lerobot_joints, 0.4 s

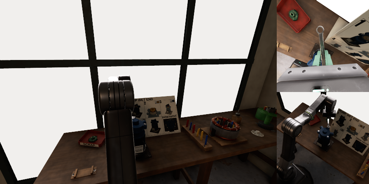R joints -8 33 54 0 93 -33, 619 9 976, -1 0 -100, 65 -76 -1, 13. Torso joints 264. Base. Camera -76 -8 1350, 95 -9 -30, -10 -100 0
{"j1.pos": -7.5, "j2.pos": 33.3, "j3.pos": 53.7, "j4.pos": 0.1, "j5.pos": 93.4, "j6.pos": -33.3, "grip.pos": 11, "t1.pos": 263.8, "forward.pos": 0.0, "left.pos": 0.0, "turn_left.pos": 0.0}

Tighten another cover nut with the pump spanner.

{"j1.pos": -5.2, "j2.pos": 34.9, "j3.pos": 51.1, "j4.pos": 0.2, "j5.pos": 94.0, "j6.pos": -17.7, "grip.pos": 0, "t1.pos": 263.8, "forward.pos": 0.1, "left.pos": -0.1, "turn_left.pos": 0.0}
